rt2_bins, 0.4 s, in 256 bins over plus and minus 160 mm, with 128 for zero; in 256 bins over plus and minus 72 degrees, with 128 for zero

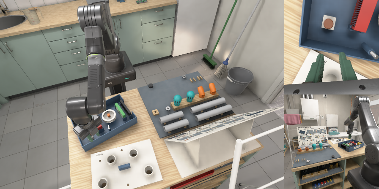R 638 -225 91, 0 0 -100, -51 86 0, 28. Base. Camera 1084 -108 800, -64 19 -74, 33 94 -5

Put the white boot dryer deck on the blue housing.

0 165 150 125 128 128 156 191 128 128 128
